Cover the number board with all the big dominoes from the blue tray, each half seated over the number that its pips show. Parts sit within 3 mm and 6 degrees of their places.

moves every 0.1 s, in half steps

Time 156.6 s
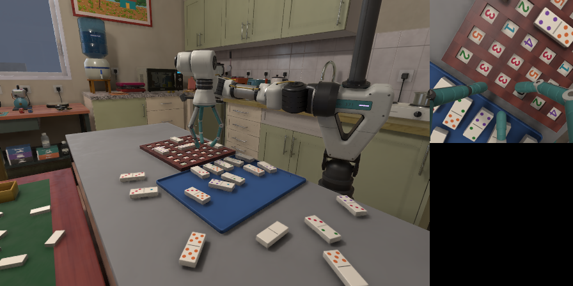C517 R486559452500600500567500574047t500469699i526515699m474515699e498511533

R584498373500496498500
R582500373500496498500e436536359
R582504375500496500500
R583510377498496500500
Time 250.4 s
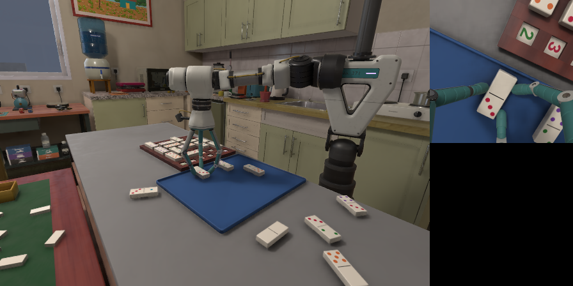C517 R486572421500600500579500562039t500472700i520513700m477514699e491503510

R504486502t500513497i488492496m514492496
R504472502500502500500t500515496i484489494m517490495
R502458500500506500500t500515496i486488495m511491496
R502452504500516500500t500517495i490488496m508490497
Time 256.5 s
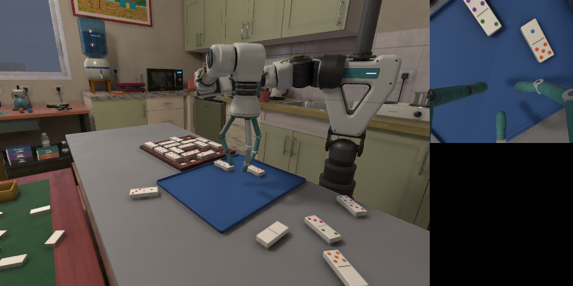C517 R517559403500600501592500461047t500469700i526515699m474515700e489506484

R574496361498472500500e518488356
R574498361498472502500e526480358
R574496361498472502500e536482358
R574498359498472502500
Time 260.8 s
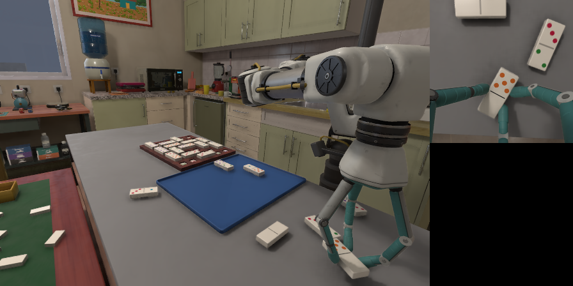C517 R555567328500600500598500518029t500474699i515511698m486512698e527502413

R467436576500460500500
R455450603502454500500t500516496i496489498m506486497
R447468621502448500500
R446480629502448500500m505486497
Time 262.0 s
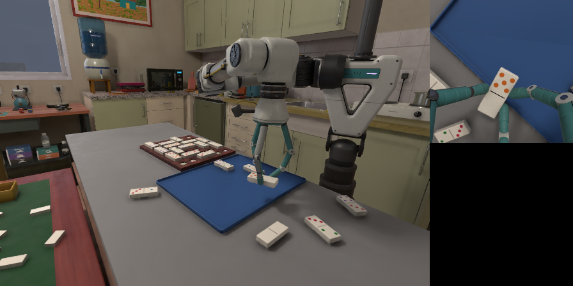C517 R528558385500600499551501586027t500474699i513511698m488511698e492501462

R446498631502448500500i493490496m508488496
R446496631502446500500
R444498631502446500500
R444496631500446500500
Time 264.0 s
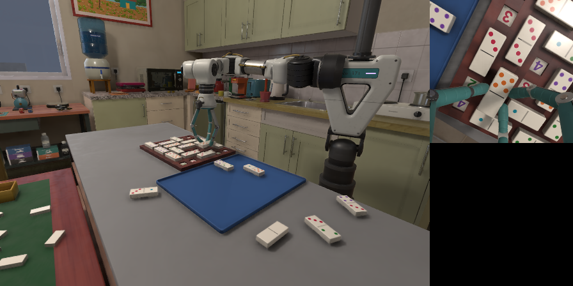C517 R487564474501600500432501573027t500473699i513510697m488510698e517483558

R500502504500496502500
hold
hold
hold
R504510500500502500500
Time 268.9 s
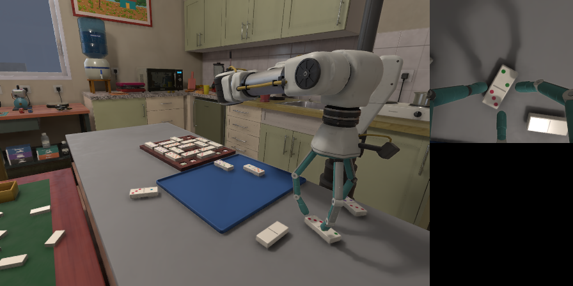C517 R554567353500600501406500466048t500469699i526515699m474515700e510505430

R504506498498498500500
hold
hold
hold
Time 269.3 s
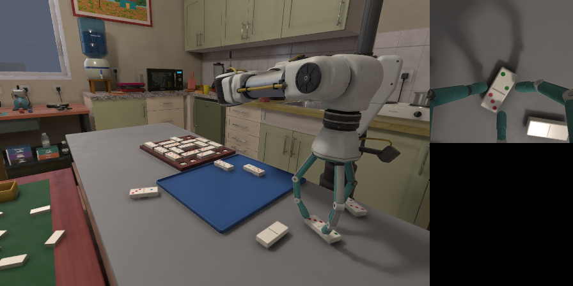C517 R555568353500600500406500465048t500469699i526515699m474515700e510505430

R502508500
R500518500
R500524500
R500520500
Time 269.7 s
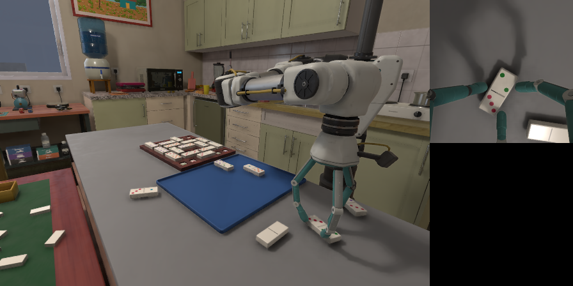C517 R554571353500600500406500465048t500469699i526515699m474515700e510506430

R502512500
hold
hold
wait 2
R502500500t500505500i496498500m505497500
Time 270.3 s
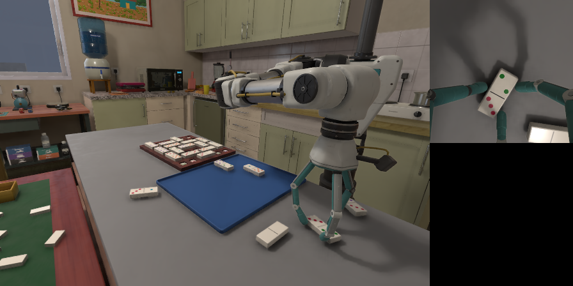C517 R554572353500600500406500465048t500469699i526515699m474515700e510507430

R502502500
Rt500505500i496498500
Rt500499500i496497500m500499500
Rt500499500
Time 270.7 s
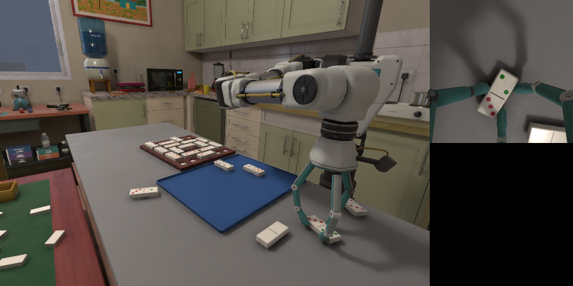C517 R554573353500600500406500465040t500472700i522513699m478513700e510507430

Ri496497500
Ri496497500
R504496502t500504499i497498499m505497499
R504492502t500509498i491494497m511494497
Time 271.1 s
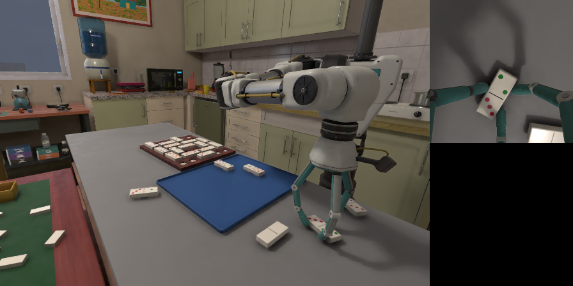C517 R554573353500600500406500465038t500471700i519512700m478513700e510507430

R502486502t500515496i486491494m517490494
R502470500t500515496i485489494
R500454504500502500500t500517496i489489496m510490496
R486438518500510500500t500516496i493488497m505490498
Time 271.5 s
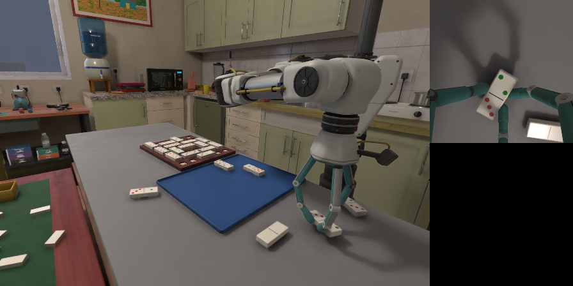C517 R554570353500600500406500465027t500473699i512511697m487511697e510506430

R468430540500520500500t500515496m505489498
R443438567500530500500i494487496
R421452589500536500500m504488497
R409470603500538500500i495486497
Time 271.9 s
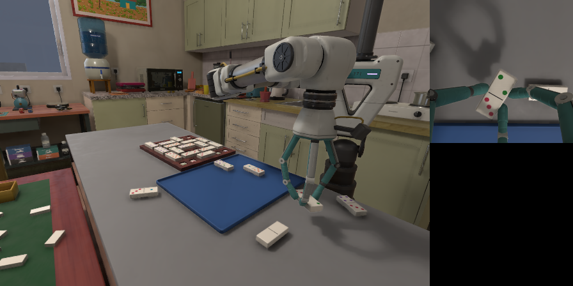C517 R545560363500600499402500480027t500472699i512510697m487510698e503502438

R403482611502538500500
R401490613502538500500
R401494613502538500500i496487497m503489498
R401496613502540500500
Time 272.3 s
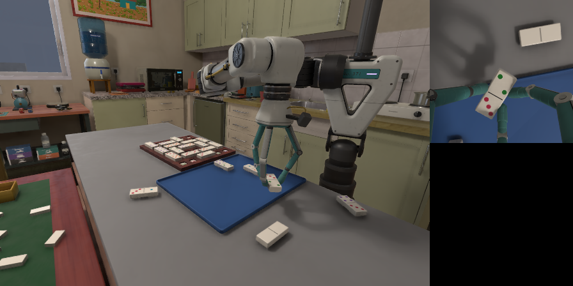C517 R531558378500600500400500498027t500472699i513510698m487509698e494501458

R403496613502540500500t500517496i497486497m501489498
R403496613502540500500e476490638
R403498613502538502500e482484642
R401498613500540502500
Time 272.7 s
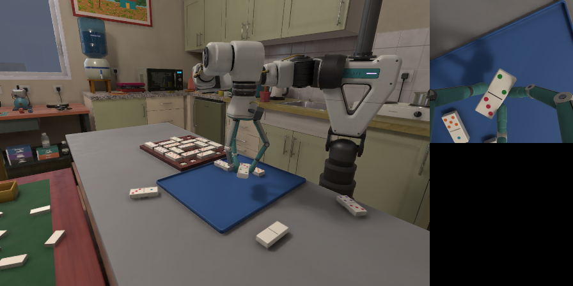C517 R515558395500600500402500520027t500472699i513509698m486509698e489500479

R401498613502538502500
R401496613502540500500
R401496613502538500500
R401496613500540500500
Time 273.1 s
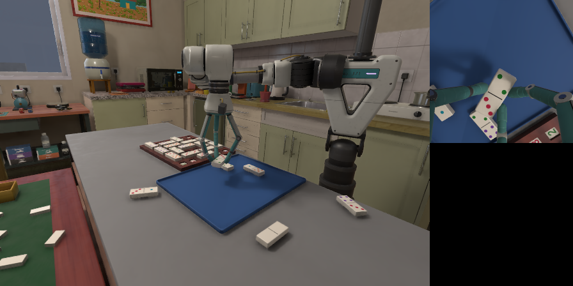C517 R497558415500600500409500543027t500472699i513509698m486509698e489498500

R401498613500540502500
R403500613500540502500
R403504609500538502500
R411512601502534500500
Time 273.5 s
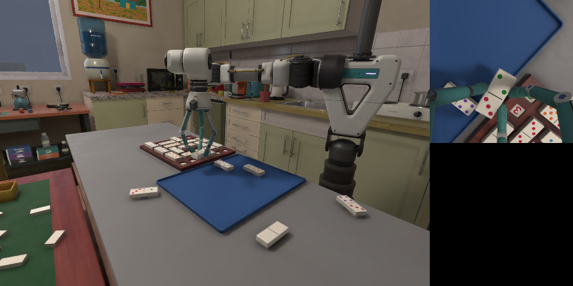C517 R483559430500600500419500559027t500472699i513509698m486509698e493495519

R423520589502532500500
R445526567500526502500
R465530544500520502500
R480522524
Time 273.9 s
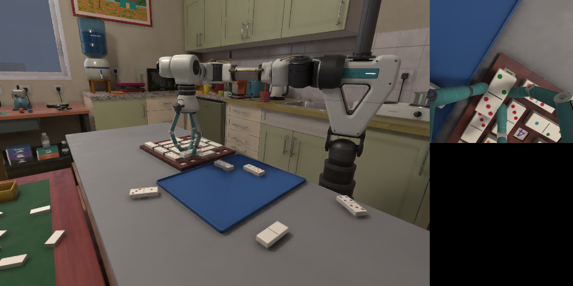C517 R472564443500600500430500571027t500472699i513509698m486509698e496493528

hold
R498504504
hold
hold
hold
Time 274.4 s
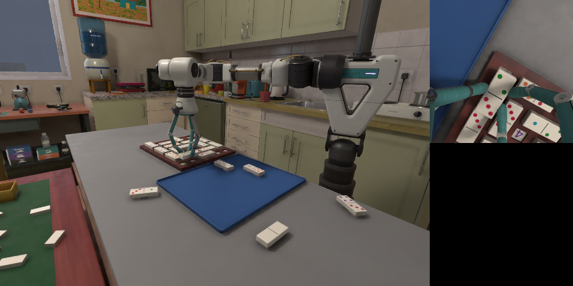C517 R470565444500600500431500572027t500472699i513509698m486509698e497493529

hold
hold
R504496498
hold
hold
R504496500
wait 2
R502508500
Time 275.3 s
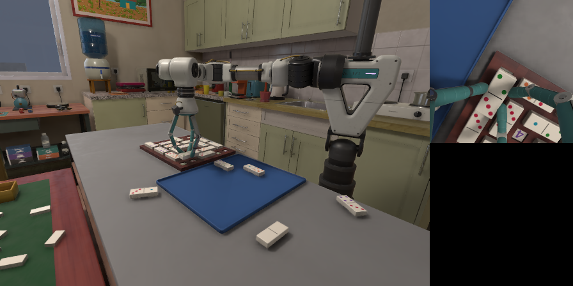C517 R471565443500600500431500572027t500472699i513509698m486509698e496493529

R500518500
R500526500
R500526500
R502520500
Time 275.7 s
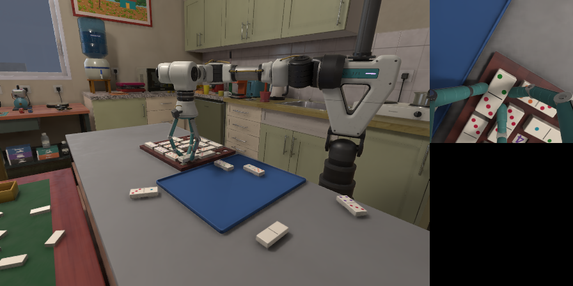C517 R470568443500600500431500572027t500472699i513509698m486509698e496494529

R504514500
R504508500
hold
hold
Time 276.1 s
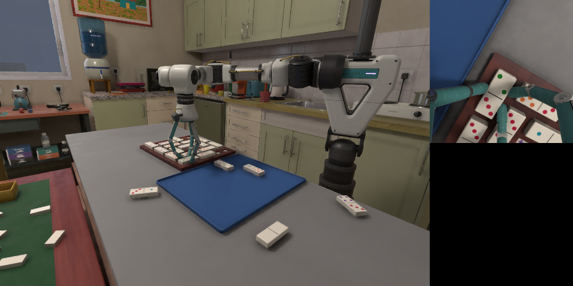C517 R470571443500600500431500572027t500472699i513509698m486509698e496494529

hold
R502498500t500509498i498494499m500494500
R502496502t500499500i500499500m500500501
Ri501500500m499500500
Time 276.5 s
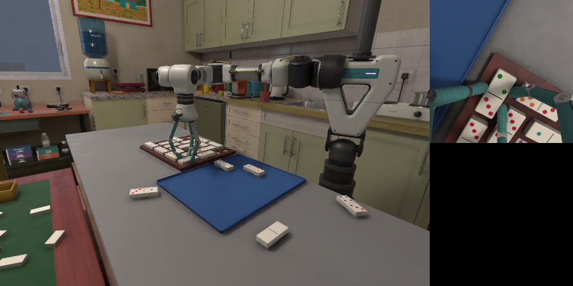C517 R470571443500600500431500572029t500470699i513510698m486510699e496494529

Rt500499500i502500500m498501500
R504490500t500499500i502501500
R504482500t500498500i503501500m496501500
R502466496500502500500t500496500i510505500m490505500
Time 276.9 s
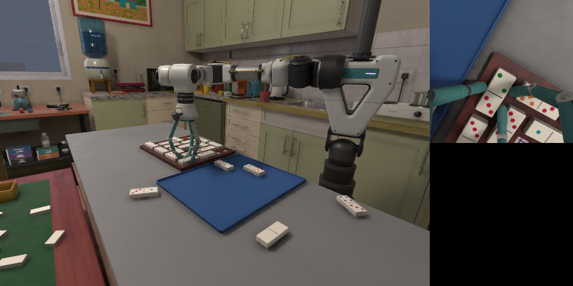C517 R470570443500600500431500572033t500468699i516511698m484511698e496494529

R498454490500506500500i510504501m490504501
R490446468500512500500t500499500
R477446440500518500500t500502500m497501501
R465454412500524500500t500504500e467510408
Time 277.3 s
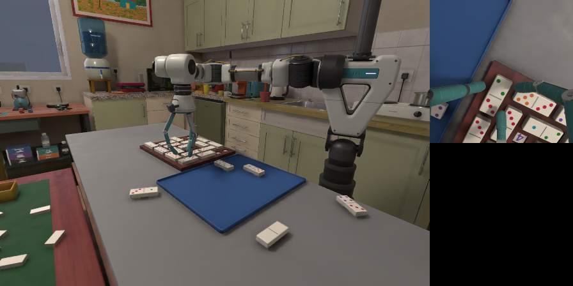C517 R468562438500600500436500576048t500467699i525515699m475515699e495494525

R457466391500528500500i501500500
R453478381500530500500m499500500
R450486377500530500500t500501500
R450494377500530502500
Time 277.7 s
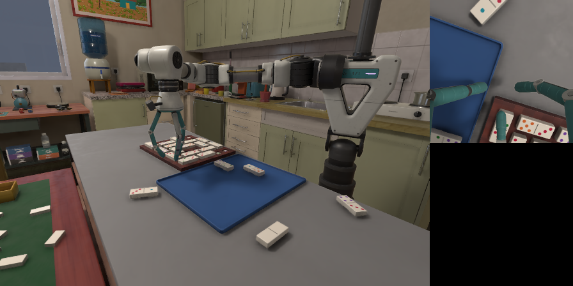C517 R461559422501600500447500585047t500469699i526515699m474515699e490496506

R450498375500530502500
R452506375500530502500
R453514379500530502500
R457528393500528502500
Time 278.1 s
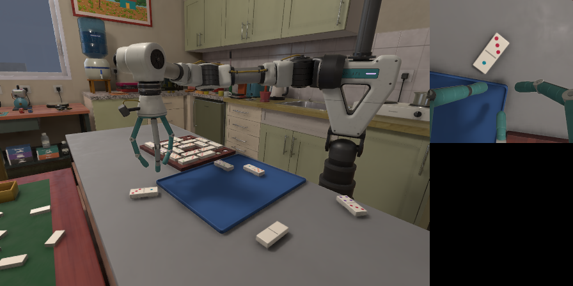C517 R452560400501600501463500593047t500470699i526515699m474515700e488498483

R465538410500524502500
R477544438498520502500
R488540462498514504500
R496528484
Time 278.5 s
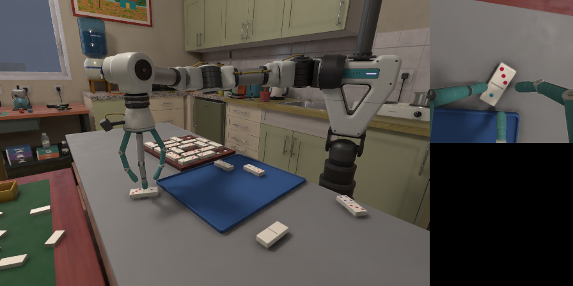C517 R448566390501600500473500596047t500470699i526515699m474515700e491499469

hold
R502504500
R502500500500502500500
hold
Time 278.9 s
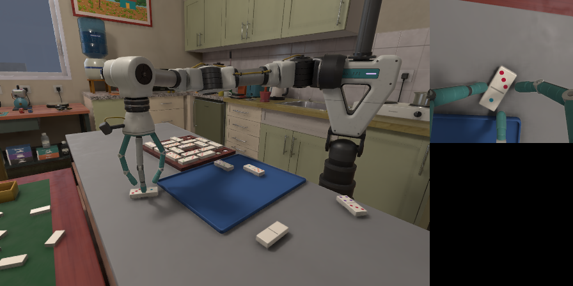C517 R448568389500600500474500597047t500470699i526515699m474515700e491500468

hold
R504496500
hold
R504506500
R504514498500498500500
R504520498
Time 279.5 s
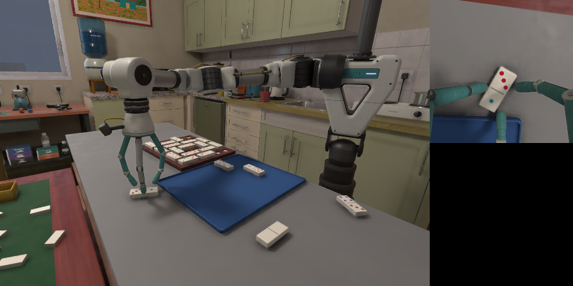C517 R448569389500600500475500597047t500470699i526515699m474515700e491500468

R502518498
R502512500
hold
hold
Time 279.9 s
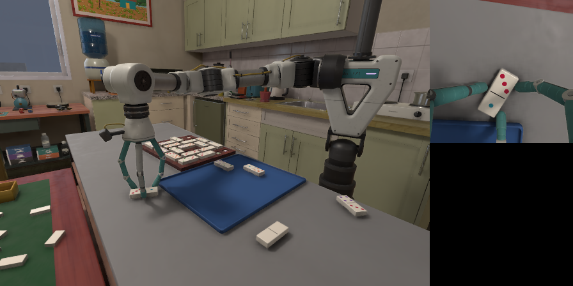C517 R448572389501600500474500597047t500470699i526515699m474515700e491502467

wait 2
R504498502t500503500i498499500m503499500
Rt500505500i496498500m504498500
Ri496498500m504498500
R504498500t500501500i496498500m504498500
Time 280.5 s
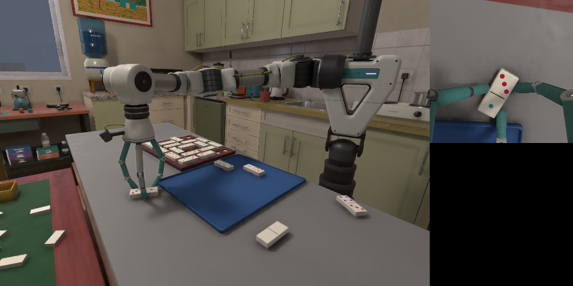C517 R448573389501600500474500597042t500473700i524514699m476514700e491502467

Rt500499500i496497500m500499500
Rt500503499i498498499m502498499
Rt500509498i493495498m508495498
Rt500515496i488492495m515491495
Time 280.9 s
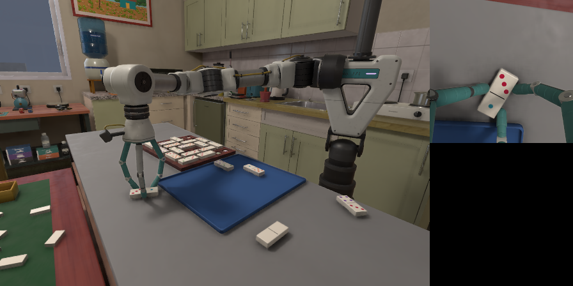C517 R448573388501600500474500597036t500474699i520513699m480513699e491502467

R504492502t500516496i485490495m516489495
R504486502t500516496i487489495
R504470502i491489497m508489497
R504452506500502500500t500515496i494489497m506488497
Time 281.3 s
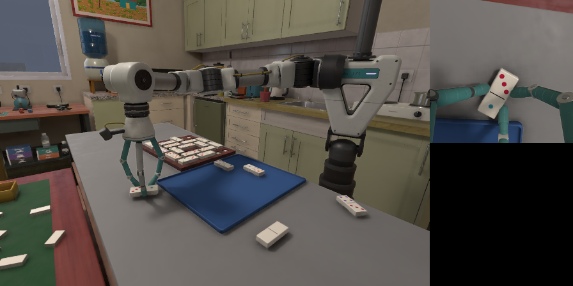C517 R448571389501600500474500597029t500474699i515512698m485512698e491501467

R506436524500510500500i494488497m506487497
R511428550498518500500
R517436588500524500500
R521450618500528500500i495488497m505487497
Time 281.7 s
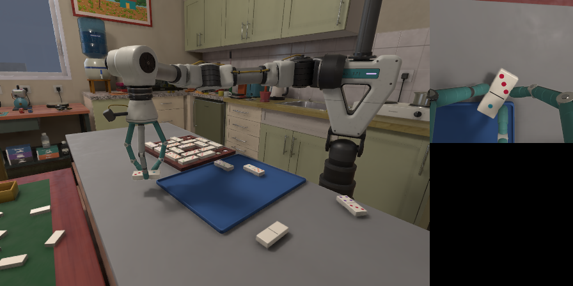C517 R449562394500600500481500598029t500474699i515511698m485511698e489498475

R524468638500532500500
R526480646500534500500i489491496m511491495
R528488650500534500500
R528492650502532500500
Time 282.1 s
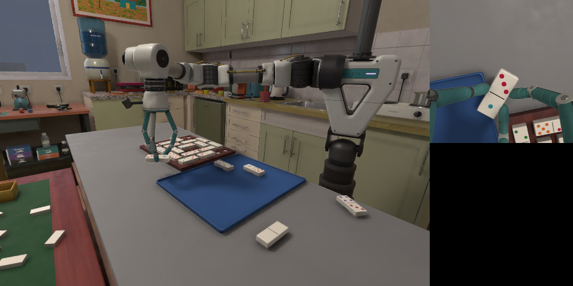C517 R452558416500600499499501600028t500474699i513512697m487512697e489497498

R528496650502532498500
R528496648502532498500i493490496m507490497
R528496648500534498500
R528496650500534498500i492491496m509491496
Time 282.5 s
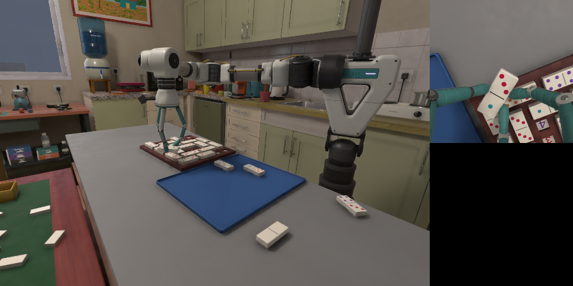C517 R456558442500600500519500598027t500474699i512512697m487512697e493495521

R528496650500534500500
R528496650500532500500
R528496648502532500500
R528496648500532498500e579460611
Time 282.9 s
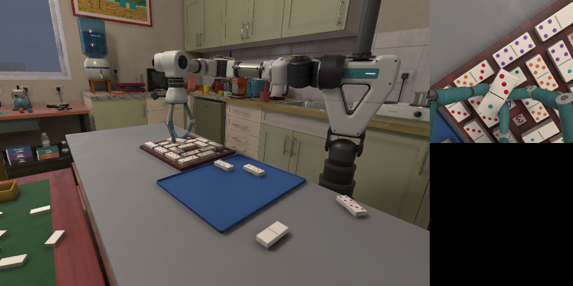C517 R459558466499600500536500593026t500474699i512512697m488512697e503488542

R528496648500532498500e583464603
R528496648500534498500e589468599
R528496650500534498500e593468591
R528498650502534500500e595468583
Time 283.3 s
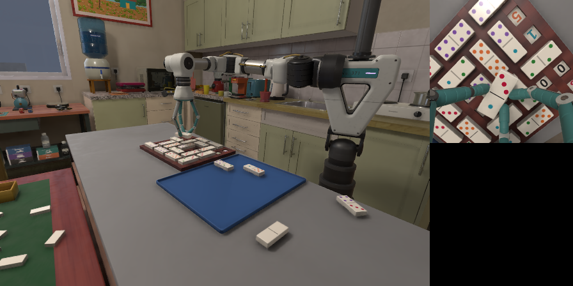C517 R462558486500600499550500587026t500474699i512512697m488512697e517482558

R528500650502532500500e597470575
R528504646502532500500e595476567
R526512634500530500500
R521520616500526500500
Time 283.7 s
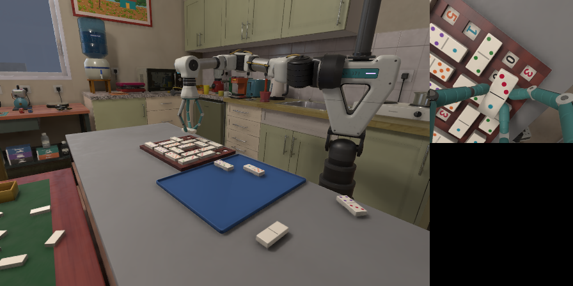C517 R466559509500600500564500577026t500474699i512512697m488512697e532478570

R517528586500522500500
R513530558500516500500
R508524532
hold
